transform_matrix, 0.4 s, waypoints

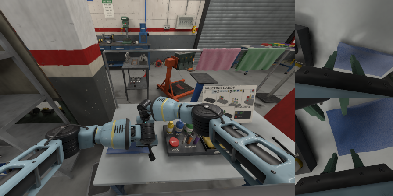R 500 -15 858, -8 -1 -100, 0 100 -1, 42. L 388 -16 861, 20 0 -98, 0 100 0, 42. Base. Camera 99 -5 1454, 79 -4 -62, -5 -100 0
right matrix: -0.997 0.004 -0.079 0.500 0.004 1.000 -0.006 -0.015 0.079 -0.006 -0.997 0.858; gripper: 0.042
left matrix: -0.979 0.001 0.202 0.388 0.001 1.000 0.001 -0.016 -0.202 0.002 -0.979 0.861; gripper: 0.042
base: 0.000 0.000 0.000

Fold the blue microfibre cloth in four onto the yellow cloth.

right matrix: -0.996 0.003 -0.084 0.493 0.004 1.000 -0.006 -0.013 0.084 -0.006 -0.996 0.823
left matrix: -0.977 0.001 0.215 0.384 0.001 1.000 0.002 -0.015 -0.215 0.002 -0.977 0.824
